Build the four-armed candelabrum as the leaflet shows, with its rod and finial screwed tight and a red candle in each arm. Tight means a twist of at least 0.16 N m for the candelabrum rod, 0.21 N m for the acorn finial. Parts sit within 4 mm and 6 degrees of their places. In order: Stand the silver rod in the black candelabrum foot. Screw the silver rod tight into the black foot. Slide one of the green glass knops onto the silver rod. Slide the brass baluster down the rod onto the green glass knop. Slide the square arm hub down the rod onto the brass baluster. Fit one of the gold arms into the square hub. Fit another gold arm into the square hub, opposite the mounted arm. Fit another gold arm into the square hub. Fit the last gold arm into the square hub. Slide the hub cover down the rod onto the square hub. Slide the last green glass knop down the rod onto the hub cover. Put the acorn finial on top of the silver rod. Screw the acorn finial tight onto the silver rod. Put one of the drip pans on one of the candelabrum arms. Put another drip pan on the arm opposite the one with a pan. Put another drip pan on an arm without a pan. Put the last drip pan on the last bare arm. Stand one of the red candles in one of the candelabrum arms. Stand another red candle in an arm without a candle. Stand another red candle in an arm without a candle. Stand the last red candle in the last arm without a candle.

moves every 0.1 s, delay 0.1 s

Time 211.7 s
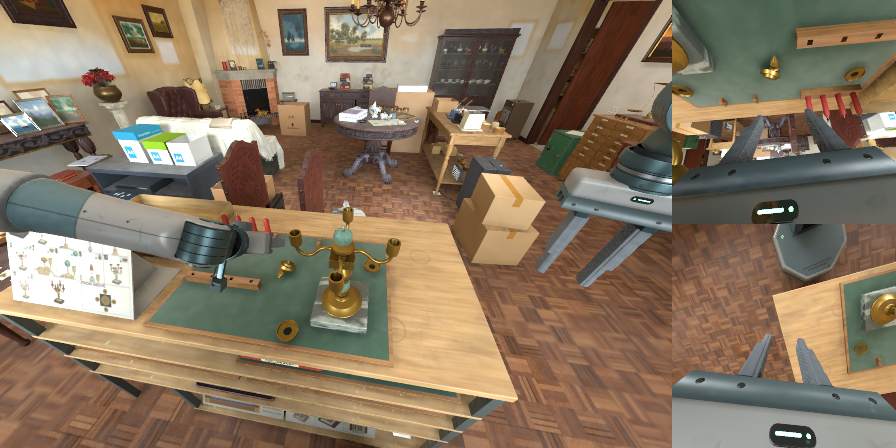C537 R598576314500600500415500552047e658523256 L452609371515564575401503517077e365534307

L513531515510531496500e470561472
L511532514509528496500e479563475
L509537514508526497500e488561482
L506533511506520497500e495547489
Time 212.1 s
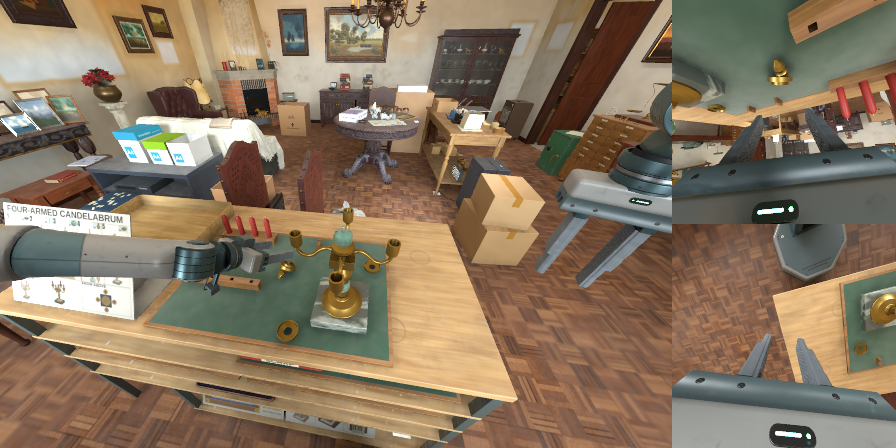C537 R598577314500600500415500552047e659523256 L458622377545555570415502553077e354554298

L503522507504512498500
hold
L500501501
hold
